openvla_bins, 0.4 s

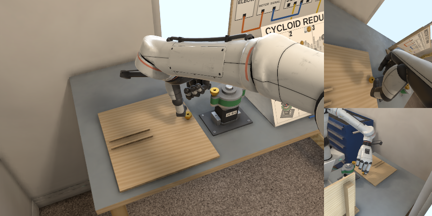R 81 -8 861, 26 75 61, 34 -66 67, 21, tips 24 37 154, 24 97 156, 9 62 105, -14 57 94, -30 55 85. Camera 635, -7 -74 -67

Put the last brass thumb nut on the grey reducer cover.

130 141 133 128 127 127 40 128 128 128 128 128 128 128 128 128 128 128 128 128 128 128
